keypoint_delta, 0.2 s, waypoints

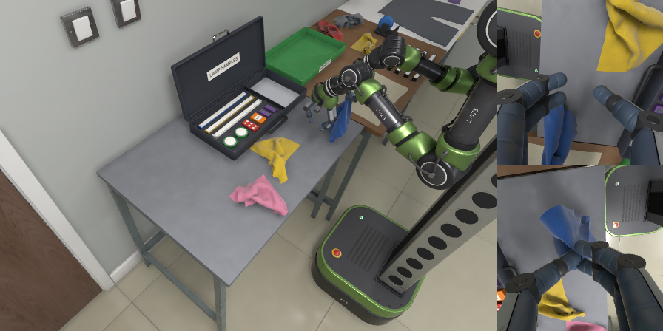R 439 774 990, 0 100 0, 76 0 -65, 0, tips 0 -8 144, 12 3 146, -12 3 146. L 285 779 850, -1 100 0, -84 0 55, 29, tips 0 24 146, 12 -23 147, -12 -22 146. Base. Camera 1761, 4 77 63, 100 -5 0

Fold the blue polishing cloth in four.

R488518514499499501499499501t500511495i500492496m500491495 L500500500504500497496500502t500500500i500500500m500500500 B500500500
